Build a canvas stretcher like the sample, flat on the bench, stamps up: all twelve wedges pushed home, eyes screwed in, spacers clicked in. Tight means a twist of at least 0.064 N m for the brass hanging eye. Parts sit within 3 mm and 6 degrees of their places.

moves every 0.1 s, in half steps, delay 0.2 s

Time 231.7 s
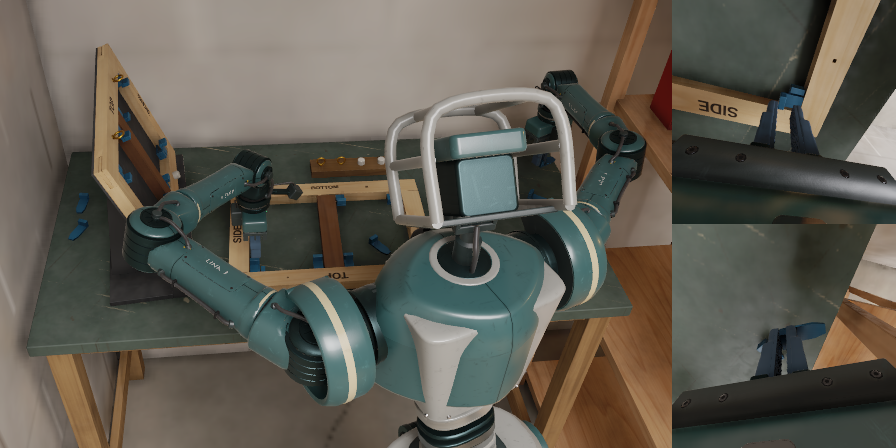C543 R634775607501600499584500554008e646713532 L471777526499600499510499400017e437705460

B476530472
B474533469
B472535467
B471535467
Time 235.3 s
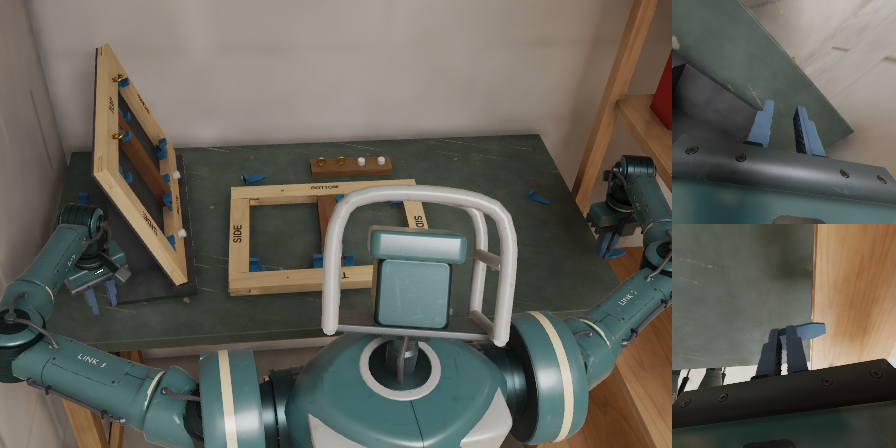C543 R652775531501600499596500528008e643713456 L399777486500600500421500438026e397710411

L444492493500510502500
L453494493500508502500e501492504
L472498497
hold
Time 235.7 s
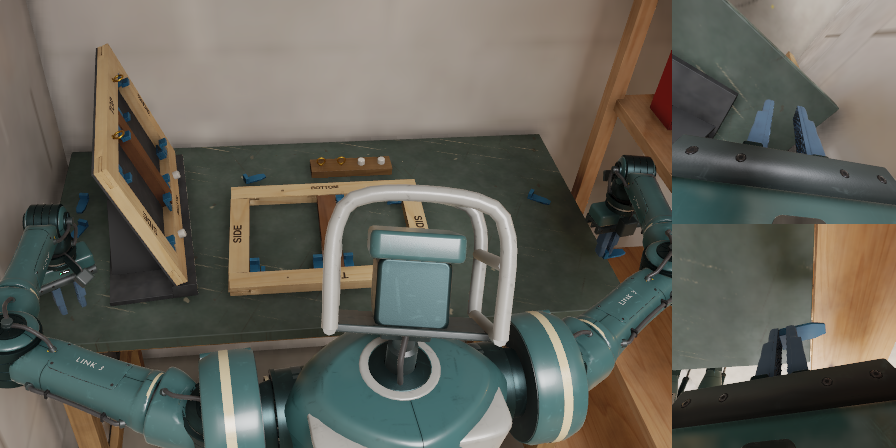C543 R652775530501600499596500528008e643713456 L386775485500600499417500445026e397711410

L500500500
hold
B500501499
B506502498
B518503497
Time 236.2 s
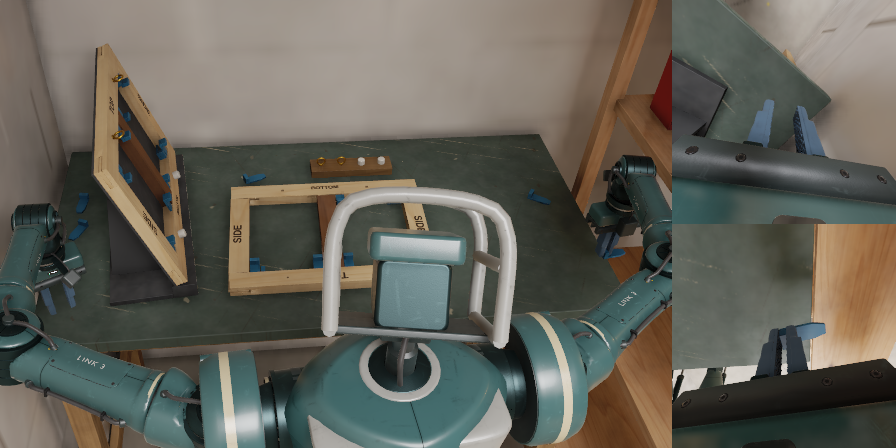C543 R652775530501600499596500528008e643713456 L382775484500600499416499446026e397710411

B531504494
B542506492
B551508490
B556509489
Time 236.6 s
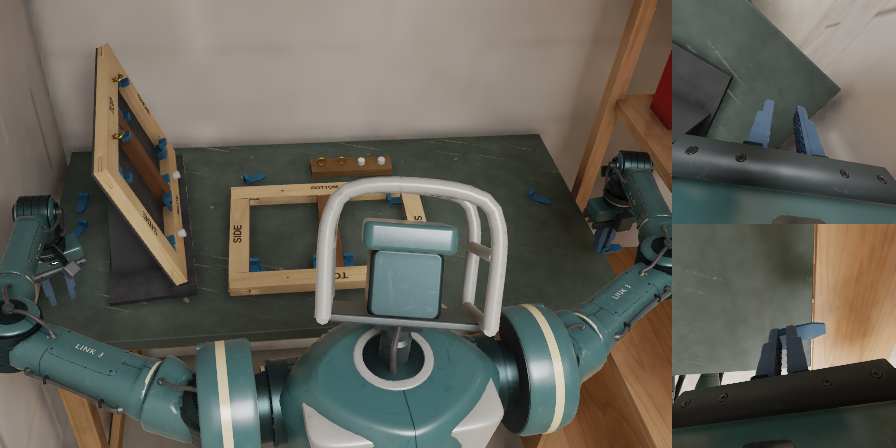C543 R651775536501600500596500527008e641713461 L381774492499600500415499447026e395710419

B560509488
B561509487
B559508488
B554508489
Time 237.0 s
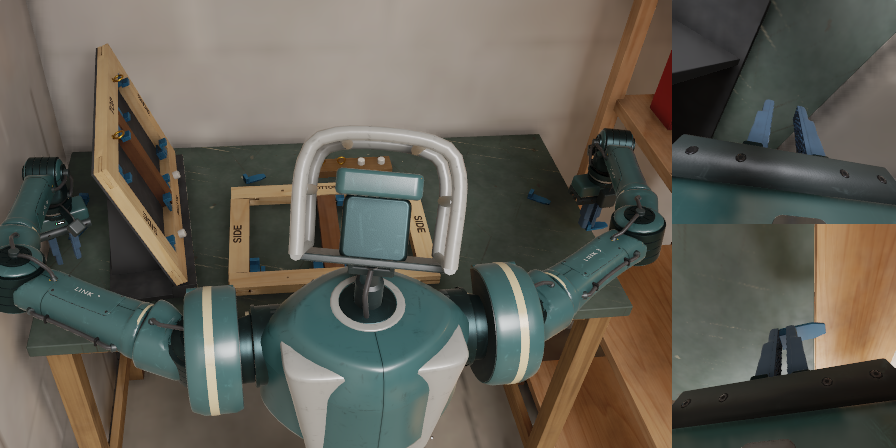C543 R648775555501600499597500524008e636713481 L377775521500600499414499450026e388710446

B548507490
B539506492
B527504495
B514502497
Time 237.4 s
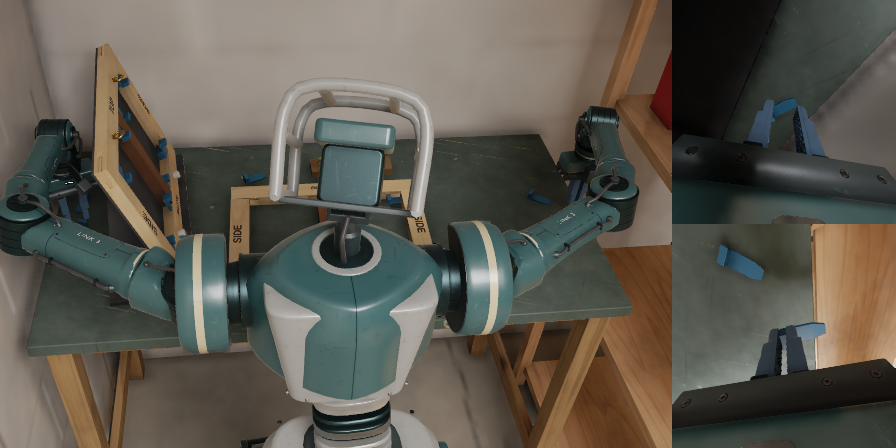C543 R647775574501600499598500520008e631713501 L374775550500600499412499453026e383710475

hold
hold
hold
hold
